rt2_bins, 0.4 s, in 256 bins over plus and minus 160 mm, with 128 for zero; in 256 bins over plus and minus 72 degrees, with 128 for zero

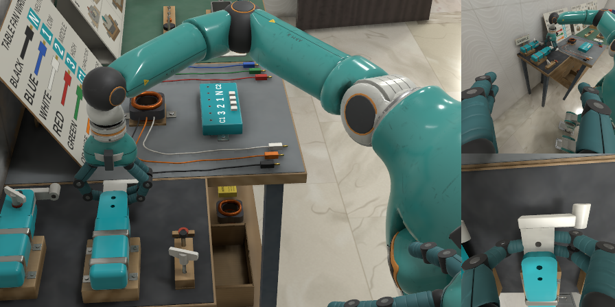R 446 -481 43, 2 0 -100, -92 39 -2, 36, tips 0 -26 130, 12 27 131, -12 27 130. L 330 107 328, 32 -83 -46, -94 -34 -5, 126, tips 0 75 145, 12 -74 147, -12 -74 147. Base. Camera 726 516 907, -37 -71 -60, -89 46 0

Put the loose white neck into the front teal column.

0 131 135 128 128 128 128 211 128 128 128 128 128 128 128 128 128 128 128 128 128 128 128 0 128 128 128 128 128 128 128 128 128 128 128 128
